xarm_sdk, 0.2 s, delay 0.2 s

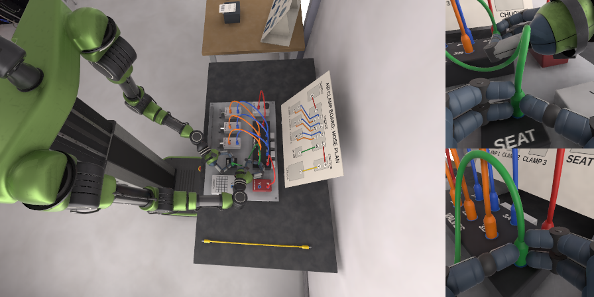R 600 17 893, 68 69 -26, 73 -67 13, 4, tips 0 -9 127, 12 12 131, -12 12 132. L 462 8 878, 94 -23 -27, -28 -95 -14, 4, tips 0 9 127, 12 -13 131, -12 -13 132. Base. Camera 553 -303 2014, -12 33 -94, 99 6 -11
right.set_servo_cartesian([599.7, 17.2, 893.2, 154.0, -73.3, 72.6])
right.set_gripper_position(30)
right.move_thumb(0.0, -9.2, 126.8)
right.move_index(11.5, 12.3, 130.6)
right.move_middle(-11.5, 12.3, 131.6)
left.set_servo_cartesian([461.6, 7.6, 878.4, -152.5, -72.6, -42.6])
left.set_gripper_position(29)
left.move_thumb(0.0, 8.6, 126.8)
left.move_index(11.5, -12.7, 130.8)
left.move_middle(-11.5, -12.9, 131.9)
base.move(0.0, 0.0, 0.0)

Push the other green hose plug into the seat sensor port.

right.set_servo_cartesian([600.1, 18.0, 890.4, 154.3, -73.2, 72.4])
right.set_gripper_position(186)
right.move_thumb(0.0, -24.3, 130.1)
right.move_index(11.5, 21.2, 130.5)
right.move_middle(-11.5, 19.9, 130.4)
left.set_servo_cartesian([461.9, 7.2, 875.9, -152.8, -72.4, -42.4])
left.set_gripper_position(169)
left.move_thumb(0.0, 21.3, 129.7)
left.move_index(11.5, -19.8, 130.7)
left.move_middle(-11.5, -20.5, 130.4)
base.move(-0.1, 0.2, 0.0)
